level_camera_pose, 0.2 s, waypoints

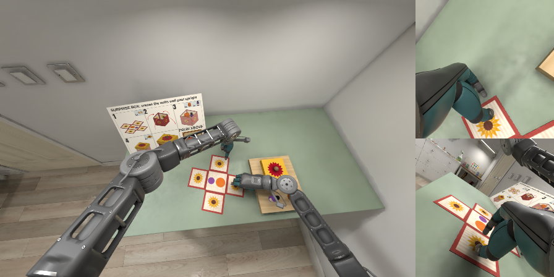R 147 713 118, -39 92 8, -90 -39 17, 12, tips 17 30 123, 15 70 125, 6 43 74, -10 40 66. L 103 710 273, -10 82 -56, -15 -57 -81, 15, tips 15 -25 124, 15 -67 125, 6 -43 75, -10 -41 66. Base. Head 0 62. Camera 734, 0 88 47, 100 0 0
R537678279461592508410461517012t500500500i500500500m500500500r500500500 L526677318490582444485443419015t500500500i500500500m500500500r500500500 B500500500 E500500

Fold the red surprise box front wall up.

R536682279461592508410460516036t491475502i499500500 L525677316490582443486443419016i500497501 E501500
